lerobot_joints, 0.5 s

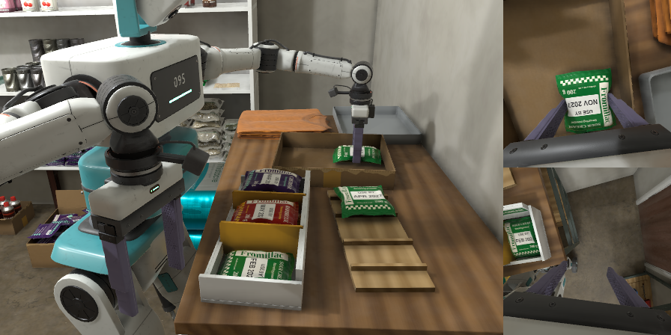R joints 118 94 -99 137 -78 104 53, 270 -360 168, 0 0 -100, -14 -99 0, 97. L joints 77 70 -84 69 88 -82 5, 468 556 26, 0 0 -100, -12 99 0, 98. Torso joints 350. Base. Camera 567 -785 560, -30 87 -40, 95 31 -3
{"right_j1.pos": 117.9, "right_j2.pos": 94.0, "right_j3.pos": -99.4, "right_j4.pos": 137.3, "right_j5.pos": -77.5, "right_j6.pos": 103.6, "right_j7.pos": 53.1, "right_grip.pos": 76, "left_j1.pos": 76.7, "left_j2.pos": 70.2, "left_j3.pos": -84.4, "left_j4.pos": 68.6, "left_j5.pos": 88.1, "left_j6.pos": -81.9, "left_j7.pos": 5.4, "left_grip.pos": 77, "t1.pos": 350.3, "forward.pos": 0.0, "left.pos": 0.0, "turn_left.pos": 0.0}

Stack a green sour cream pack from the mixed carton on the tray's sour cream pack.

{"right_j1.pos": 117.9, "right_j2.pos": 94.1, "right_j3.pos": -99.4, "right_j4.pos": 137.3, "right_j5.pos": -77.6, "right_j6.pos": 103.6, "right_j7.pos": 53.1, "right_grip.pos": 76, "left_j1.pos": 89.1, "left_j2.pos": 72.2, "left_j3.pos": -82.4, "left_j4.pos": 76.3, "left_j5.pos": 88.0, "left_j6.pos": -96.4, "left_j7.pos": 11.0, "left_grip.pos": 74, "t1.pos": 350.5, "forward.pos": 0.0, "left.pos": 0.1, "turn_left.pos": 0.0}
